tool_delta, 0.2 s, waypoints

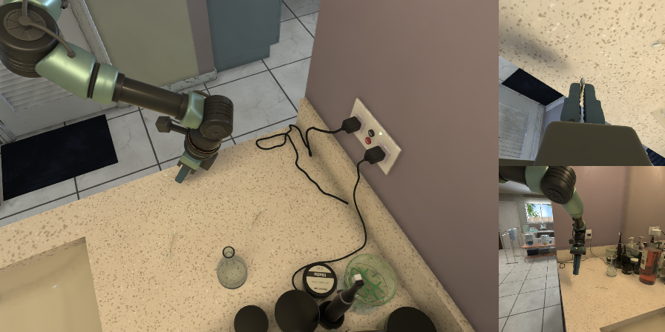R -166 689 428, -42 90 6, -35 -10 -93, 4. Camera 762, -1 83 55, 100 1 0

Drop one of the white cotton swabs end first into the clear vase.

R500513475498511513496
